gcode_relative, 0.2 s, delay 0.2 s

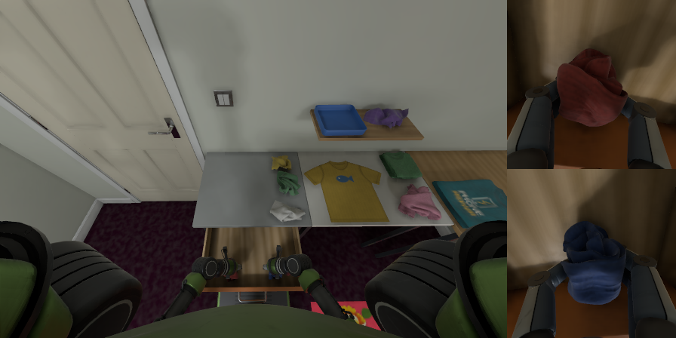R 176 -103 713, 0 -1 -100, -7 -100 1, 22, tips 0 -20 145, 12 19 146, -12 19 147. L 173 112 713, 0 0 -100, 15 -99 0, 24, tips 0 21 145, 12 -20 146, -12 -20 146. Base. Head 0 55. Camera 102 0 1668, 57 0 -82, 0 -100 0

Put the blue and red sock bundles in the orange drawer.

T1 G91 G1 X0.1 Y0.0 Z-4.9 A0.0 B0.0 C0.0 S21.6
T2 G91 G1 X0.8 Y0.1 Z-4.2 A0.0 B0.0 C0.0 S23.3
